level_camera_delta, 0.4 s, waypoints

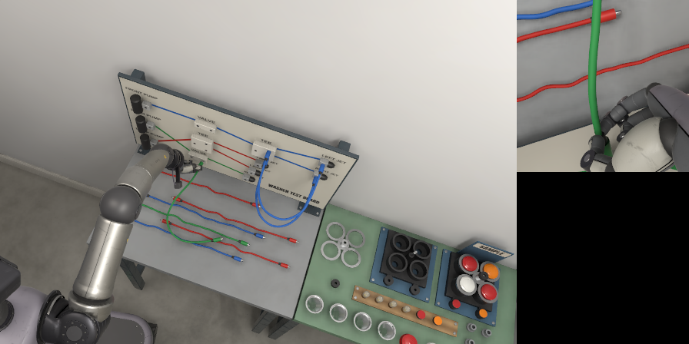R -42 1322 642, 88 45 19, -48 85 21, 0, tips 15 31 90, 16 46 91, 5 38 53, -8 36 46. Base. Camera 1443, 10 89 44, 99 -11 0

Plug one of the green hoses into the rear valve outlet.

R505499510500500500500t502514492i503487492m500500500r500500500 B500500500
